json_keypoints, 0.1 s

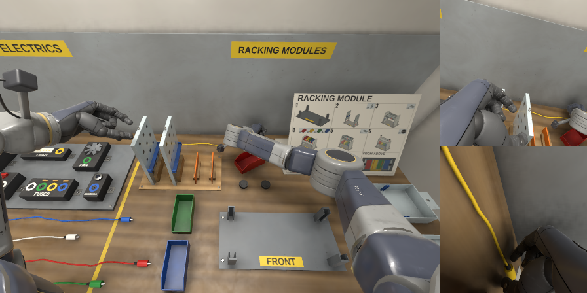R 657 -179 12, -1 -68 -73, 100 -1 0, 16, tips 14 25 124, 15 68 125, 6 44 74, -10 40 67, -21 39 60. L 437 223 310, 22 -71 -66, -95 -32 2, 21, tips 15 -21 124, 15 -72 125, 6 -44 74, -10 -40 66, -21 -39 60. Base. Head 0 49. Camera 111 2 614, 66 0 -75, 0 -100 0
{"right": {"points": [658.1, -97.0, 100.0, 639.3, -178.7, 12.3, 675.0, -179.1, 12.3], "thumb": [13.9, 25.2, 124.3], "index": [14.7, 67.9, 125.0], "middle": [6.2, 43.8, 74.2], "ring": [-9.9, 40.3, 66.6], "little": [-20.9, 38.7, 59.9]}, "left": {"points": [409.6, 309.0, 389.5, 417.0, 216.8, 310.3, 456.2, 229.9, 309.5], "thumb": [14.8, -21.5, 124.4], "index": [15.3, -72.1, 125.3], "middle": [6.4, -43.6, 74.2], "ring": [-9.7, -40.1, 66.4], "little": [-21.3, -39.0, 59.9]}, "base": [0.0, 0.0, 0.000], "head": [0.000, 0.848]}

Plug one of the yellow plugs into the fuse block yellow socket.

{"right": {"points": [657.9, -97.8, 97.6, 641.1, -179.1, 9.6, 672.3, -179.5, 9.5], "thumb": [14.7, 30.2, 124.4], "index": [14.7, 64.9, 125.0], "middle": [6.0, 43.7, 73.6], "ring": [-10.8, 40.4, 66.1], "little": [-20.5, 38.7, 59.8]}, "left": {"points": [410.3, 308.7, 389.4, 417.6, 216.6, 310.1, 456.8, 229.6, 309.4], "thumb": [14.8, -21.3, 124.4], "index": [14.6, -72.5, 124.9], "middle": [6.3, -43.6, 74.3], "ring": [-9.8, -40.1, 65.6], "little": [-21.1, -39.1, 60.0]}, "head": [0.001, 0.848]}
